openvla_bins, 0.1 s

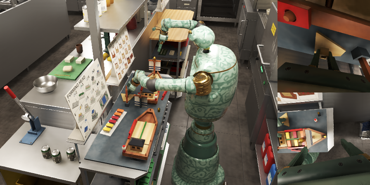R 169 -376 2133, -24 79 57, 8 -57 82, 110. L -89 15 2031, -47 67 57, -18 56 -81, 24. Base. Camera 2081, -2 -82 -57

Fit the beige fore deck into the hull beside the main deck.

128 128 128 128 128 128 255 128 127 127 129 127 126 0 128 128 128
